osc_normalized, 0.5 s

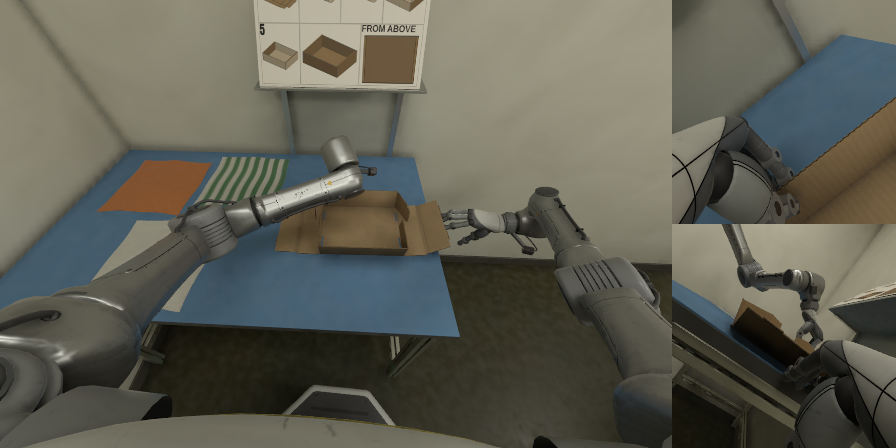R 652 -324 769, 6 62 -79, 8 78 62, 104, tips 9 -10 133, 25 112 135, 6 113 135, -12 113 132. L 735 25 849, -7 0 -100, -100 1 7, 0, tips 17 -42 133, 25 -55 135, 4 -54 135, -12 -54 132. Base. Head 5 50. Camera 134 5 1413, 64 6 -77, 9 -100 0

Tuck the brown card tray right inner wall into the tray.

[0.000, 0.000, 0.000, 0.000, 0.000, 0.000, -1.00, 0.000, 0.000, 0.000, 0.000, 0.000, 0.000, 0.000, 0.000, 0.000, 0.000, 0.000, 0.000, -0.049, -0.005, -0.025, 0.002, -0.251, 0.005, 1.00, 0.000, 0.000, 0.000, 0.000, 0.000, 0.000, 0.000, 0.000, 0.000, 0.002, 0.005, -0.001, 0.000, 0.000, 0.000, 0.000, 0.000]
